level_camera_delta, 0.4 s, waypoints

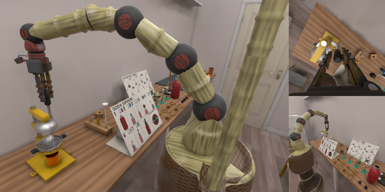R -458 319 680, 0 100 0, -8 0 100, 37. Base. Camera 652, 3 39 92, 100 -7 0

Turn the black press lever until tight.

R500501501500454500499 B500500500
